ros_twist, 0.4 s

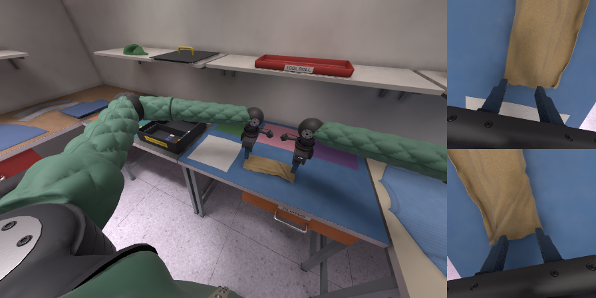R 713 -73 804, 0 0 -100, 100 -3 0, 48. L 715 151 804, 0 0 -100, -100 3 0, 48. Base. Camera 141 35 1330, 69 31 -66, 41 -91 0

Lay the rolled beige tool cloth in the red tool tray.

right_twist: {linear: {x: 0.000, y: -0.002, z: 0.000}, angular: {x: 0.02, y: 0.02, z: 0.00}}
right_gripper: {position: 0.051}
left_twist: {linear: {x: 0.000, y: 0.000, z: 0.000}, angular: {x: 0.00, y: 0.00, z: 0.00}}
left_gripper: {position: 0.048}
cmd_vel: {linear: {x: 0.000, y: 0.000}, angular: {z: 0.000}}
